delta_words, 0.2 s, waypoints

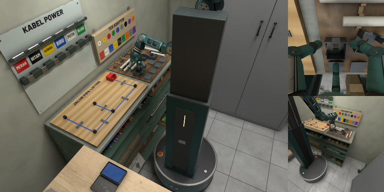R -103 920 1270, 0 100 0, 86 0 51, 74, tips 0 -46 153, 39 23 153, -39 23 153. Base. Camera 1823, -4 68 73, 100 6 0

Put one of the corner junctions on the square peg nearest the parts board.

R down 11 tipaway 1 open 1t500500500i501500500m500500500 B500500500
